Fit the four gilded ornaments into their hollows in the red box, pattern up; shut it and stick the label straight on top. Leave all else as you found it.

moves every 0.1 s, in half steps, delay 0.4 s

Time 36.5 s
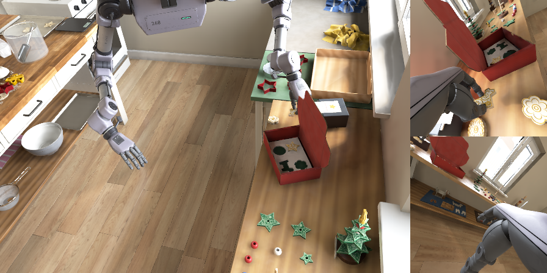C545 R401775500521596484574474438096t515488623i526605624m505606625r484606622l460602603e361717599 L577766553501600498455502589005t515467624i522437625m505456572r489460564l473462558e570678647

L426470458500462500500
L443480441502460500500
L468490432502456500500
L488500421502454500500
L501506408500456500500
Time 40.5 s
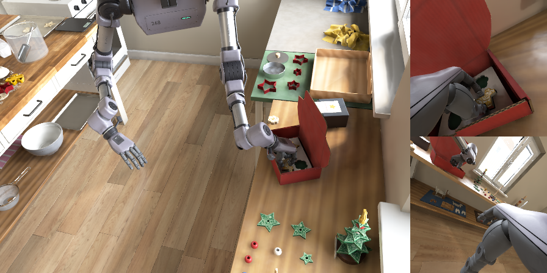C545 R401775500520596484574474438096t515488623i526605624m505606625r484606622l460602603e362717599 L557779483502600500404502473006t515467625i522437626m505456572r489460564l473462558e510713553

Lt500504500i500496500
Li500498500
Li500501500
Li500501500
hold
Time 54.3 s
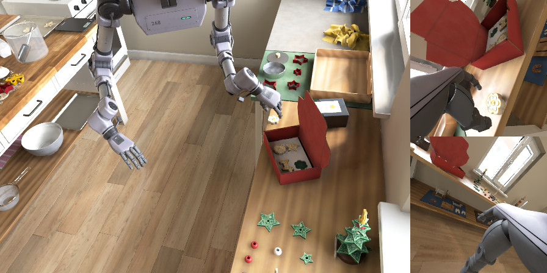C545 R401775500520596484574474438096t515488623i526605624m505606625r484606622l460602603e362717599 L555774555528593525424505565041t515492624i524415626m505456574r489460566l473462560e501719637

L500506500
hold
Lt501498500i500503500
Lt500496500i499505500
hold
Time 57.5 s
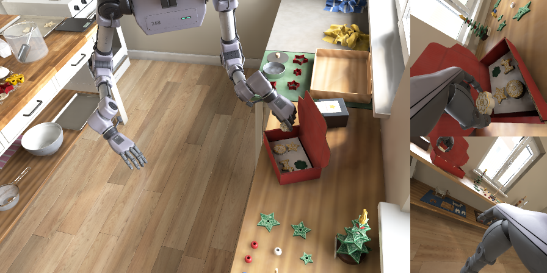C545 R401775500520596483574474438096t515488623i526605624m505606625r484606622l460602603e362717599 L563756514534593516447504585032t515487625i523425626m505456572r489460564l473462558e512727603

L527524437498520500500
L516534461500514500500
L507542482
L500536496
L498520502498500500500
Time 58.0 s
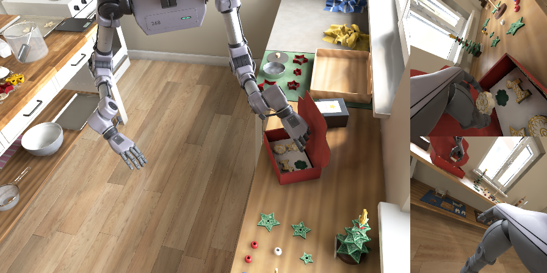C545 R401775500520596483574474438096t515488623i526605624m505606625r484606622l460602603e362717599 L572760488537593507470505595031t515487625i523425626m505456572r489460564l473462558e522724584

Lt500497500i500503500
hold
hold
L498522500i500502499
L496542500
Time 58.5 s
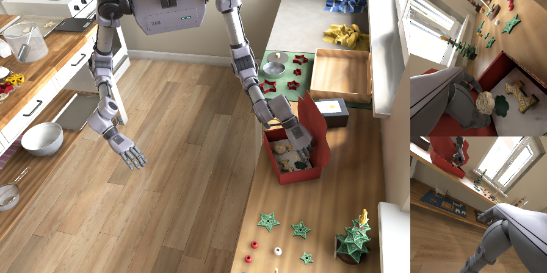C545 R401775500520597484574474438096t515488623i526605624m505606625r484606622l460602603e362717599 L574767483537593505476505597031t515487625i523425626m505456572r489460564l473462558e524723580

L496542502
L498530500
L500520500
L498516500
L498516500
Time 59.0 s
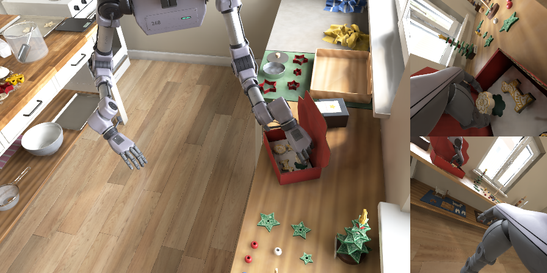C545 R401775500520596484574474438096t515488623i526605624m505606625r484606622l460602603e362717599 L573772483537593504476505597031t515487625i523425626m505456572r489460564l473462558e523723580

L500516500
L500508500
hold
hold
hold
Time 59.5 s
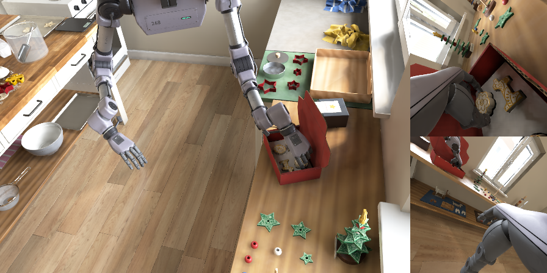C545 R401775500520596484574474438096t515488623i526605624m505606625r484606622l460602603e362717599 L573778483537593504476505597030t515486625i523425625m505456572r489460564l473462558e523723580

Lt500499500i500501500
Lt500501500i500501500
Li500499500
Lt500501500i500499500
Lt500501500i500498500
Lt500502500
Lt500505500i500495500
Li501493500m500500501r500500501l500500501
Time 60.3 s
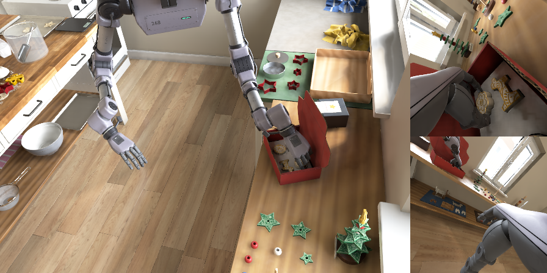C545 R401775500520596484574474438096t515488623i526605624m505606625r484606622l460602603e362717599 L573779483537593504476505597031t514487625i523425626m505456572r489460564l473462558e522723579

Lt501502500m500500502
Ll500500501
Lt500499500r500500501l500500501
hold
hold
Li500502500
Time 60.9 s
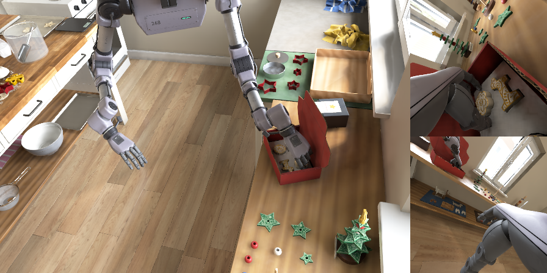C545 R401775500520596484574474438096t515488623i526605624m505606625r484606622l460602603e362717599 L573779483537593504476505597040t515492625i524417626m505456574r489460565l473462559e522723579

Lt500497500i499505500
hold
Li499505500
Lt500498500i499505500
Lt500498500i499505500
Lt500497500i500502500
Lt500500499
Lm500500499r500500499l500500499
L502500500t500499500i500503500
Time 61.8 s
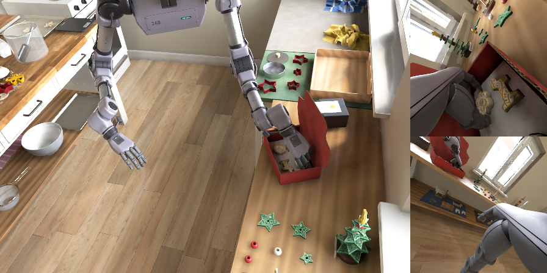C545 R401775500520596484574474438096t515488623i526605624m505606625r484606622l460602603e362717599 L573779483537593504476505597033t515488625i523423626m505456574r489460566l473462560e522723579

hold
L504500500m500500499r500500499l500500499
Lt500498500
hold
hold
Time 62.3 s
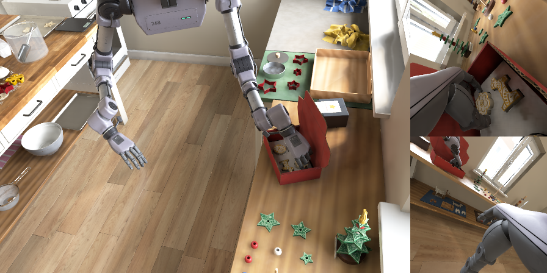C545 R401775500520596484574474438096t515488623i526605624m505606625r484606622l460602603e362717599 L573779483537593504476505597032t515488624i523425626m505456573r489460565l473462559e523723579

Lt500499500i500501500
Lt500501500i500499500
hold
Lt500502500i500499500
Lt500502500i500498500
Lt500504500i500497500
Lt500505500i501493500m500500501r500500501l500500501
Lt500503500i501493500
Lt501500500m500500502l500500501
Lt500498500r500500501
hold
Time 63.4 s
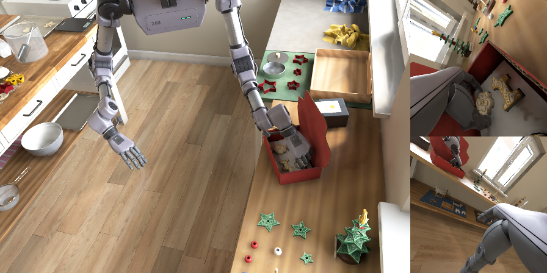C545 R401775500520596484574474438096t515488623i526605624m505606625r484606622l460602603e362717599 L573779483537593504476505597036t515491624i523423626m505456572r489460564l473462558e523723579

Lt500498500
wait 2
L500476500
L500450500i500501500
L498434498500502500500t500497500i500504500
L494430494500504500500
L477432479496514502500t500497500i500505500
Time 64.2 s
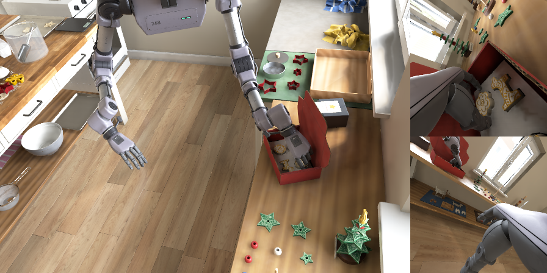C545 R401775500520596484574474438096t515488623i526605624m505606625r484606622l460602603e362717599 L573779483537593504476505597039t515491624i524416626m505456574r489460566l473462559e523723579

L462442466494526504500t500497500i500504500
L458454466494528504500
L467468474496522504500t500497500
L483484485t500499500i500504500
L494494494498504502500t500493499i499509498m500500498r500500498l500500499
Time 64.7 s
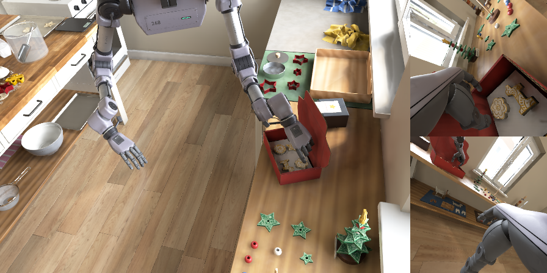C545 R401775500521596484574474438096t515488623i526605624m505606625r484606622l460602603e362717599 L572764481537593502480506598035t515488624i523420626m505456574r489460566l473462559e523723580

Lt500498500i500500499m500501500r500500501l500500501
Lm500500501r500500501l500500501
Li501495501m500500501r500500501
Rm500493500r500499500 Lt500501500
Rm500467494r502480500l502492504
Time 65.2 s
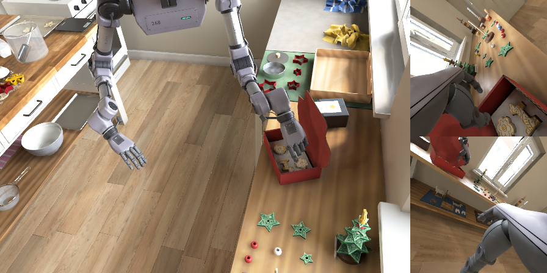C545 R401775500520596484574474438096t515488623i526605624m505606625r484606622l460602603e362717599 L565756475535594493495510599027t515484624i523427625m505456574r489460565l473462559e522723578

Rm500445473r504448487l508464505
Ri500499500m500450457r505438457l512440485
Rm500473461r503459448l510448457
Rr500487462l505474455
Rm500497492r500499484
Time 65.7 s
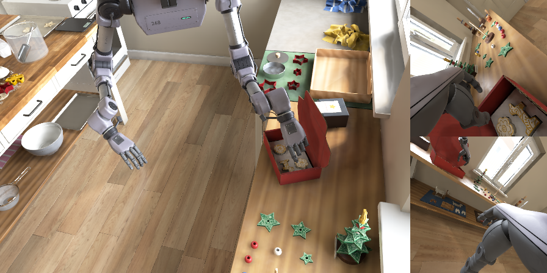C545 R401775500520596484574474438091t515488623i526605624m505583622r485593622l461597606e362717599 L565756475534594492495510599028t515483624i523424626m505457574r489460566l473462560e523723578

Rm500499495r500500495l500501491
Rm500500496l500501496
R500496500 L500494500
R500486500e500486500 L500486500e500486500
R500476500e500474500 L500476500e500474500
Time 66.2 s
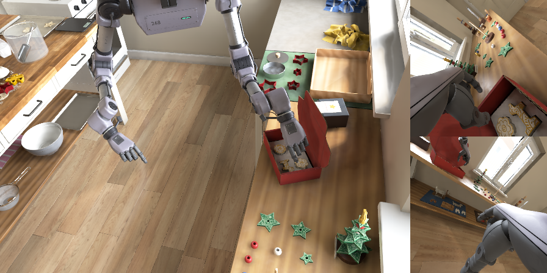C545 R401775500520596484574474438071t515488623i526604624m505543578r489540568l473537564e362717599 L565756475534594492495510599028t515484624i523424626m505457574r489460566l473462560e523723578

R500466500e502464500 L500466500e498462500
R500458500e500458500 L500458500e498458500
R500448500e498454500 L500450500e500454498
R500446500e496454500 L500446500e500456498
R500452500e498456500 L500450500e500456498
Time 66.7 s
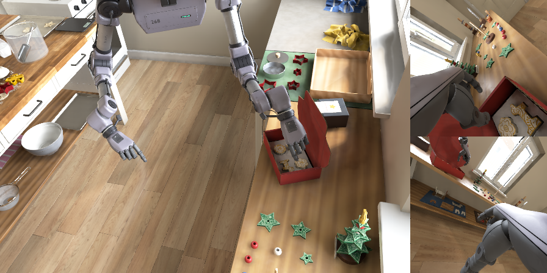C545 R401772500520597484574474438071t515488623i526604624m505543574r489540567l473538560e361715599 L565753475534594492495510599028t515484624i523424626m505457574r489460566l473462560e523720578

R500454500e498456500 L500452500e500456498
R500458500e500456500 L500458500e500456500
R500458500e500456500 L500458500e500456500
R500458500e500456500 L500458500e500456500
R500454500e500456500 L500454500e500456500
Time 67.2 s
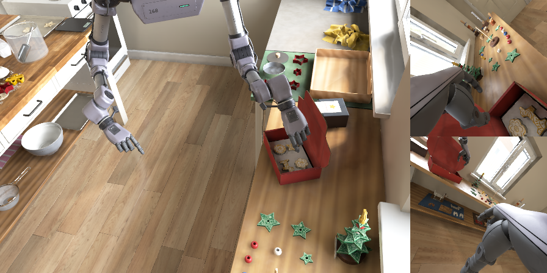C545 R401760500520597484574474438071t515488623i526604624m505543574r489540567l473538560e361703600 L565741475534594492495510599028t515484624i523424626m505457574r489460566l473462560e523709578

R500456500e500456500 L500456500e500456500
R500456500e500456500 L500456500e500456500
R500458500e502458500 L500460500e500456500
R500456500e500456500 L500456500e500456500
R500460500e502458500 L500460500e500458500
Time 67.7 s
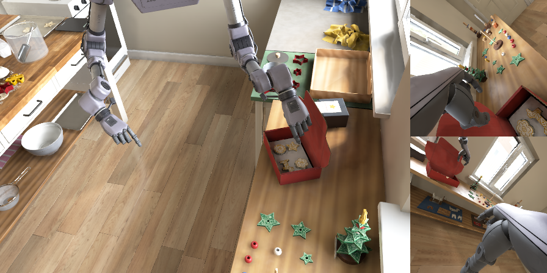C545 R401748500521596484574474438071t515488623i526604624m505543574r489540567l473538560e361692600 L565729475534594492495510599028t515484624i523424626m505457574r489460566l473462560e523698578

R500458500e500456500 L500456500e500456500
R500456500e500456500 L500456500e500456500
R500456500e500456500 L500456500e500456500
R500456500e500458500 L500458500e500458500
R500460500e500458500 L500460500e500458500
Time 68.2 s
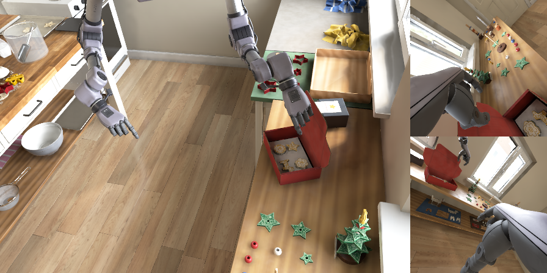C545 R401737500520596484574474438071t515488623i526604624m505543574r489540567l473538560e361681600 L565718475534594492495510599028t515484624i523424626m505457574r489460566l473462560e523686578

R500458500e500458500 L500456500e500458500
R500456500e500456500 L500456500e500456500
R500456500e500456500 L500456500e500456500
R500460500e502458500 L500462500e498456500
R500468500e506460498 L500466500e498458500
